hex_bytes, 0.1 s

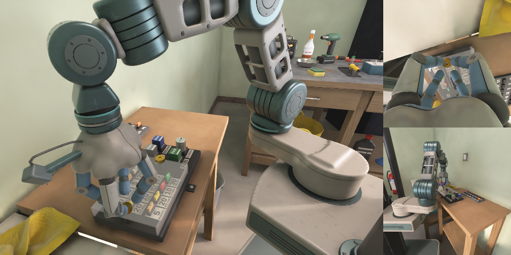R -135 299 259, 0 100 0, -18 0 98, 29, tips 0 -24 156, 23 0 157, 0 24 157, -23 0 157. Base. Camera 387, -1 50 87, 100 2 0

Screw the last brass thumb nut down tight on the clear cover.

7B58006F680080080092A800800800800800800800800800800800800800800800
